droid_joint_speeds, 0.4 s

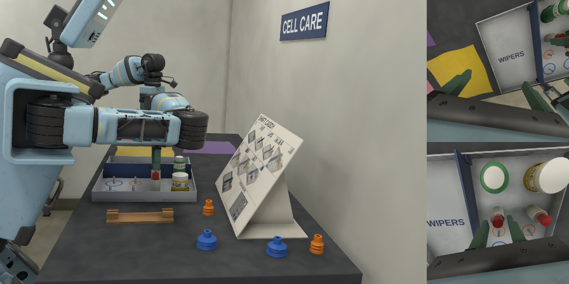R joints 111 6 -86 99 86 -95 102, 413 50 78, 0 0 -100, -16 -99 0, 39. L joints 115 51 -67 108 -83 111 -173, 469 268 207, 0 -1 -100, -77 -64 1, 110. Torso joints 410. Base. Camera -8 -1172 462, 45 86 -22, 89 -45 5

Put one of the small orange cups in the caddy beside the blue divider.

[0.19, 0.07, 0.14, 0.04, 0.21, -0.12, -0.01, 0.61, 0.01, 0.00, 0.00, 0.00, 0.00, 0.01, 0.00, 0.00, -0.003, 0.000, 0.000, 0.000]
